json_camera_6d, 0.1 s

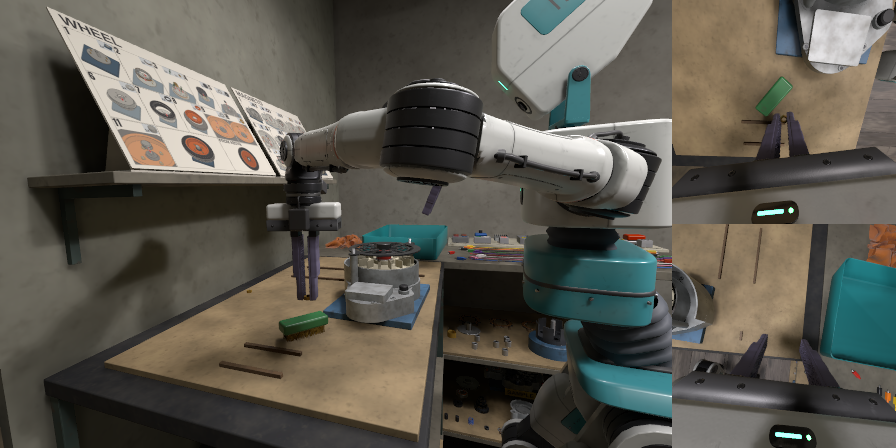R 323 -48 1115, -32 91 25, 37 -12 92, 60. L -53 127 589, 3 99 11, 99 -1 -17, 12. Base. Camera 1153, -3 -99 -11
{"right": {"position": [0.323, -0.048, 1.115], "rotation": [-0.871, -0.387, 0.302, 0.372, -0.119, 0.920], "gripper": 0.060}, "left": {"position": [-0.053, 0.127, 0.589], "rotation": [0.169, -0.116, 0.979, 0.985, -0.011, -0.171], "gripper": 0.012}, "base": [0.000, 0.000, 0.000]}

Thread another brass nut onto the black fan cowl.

{"right": {"position": [0.323, -0.048, 1.115], "rotation": [-0.871, -0.388, 0.302, 0.372, -0.118, 0.921], "gripper": 0.060}, "left": {"position": [-0.030, 0.102, 0.627], "rotation": [0.245, -0.117, 0.962, 0.969, -0.001, -0.247], "gripper": 0.000}, "base": [0.000, 0.000, 0.000]}
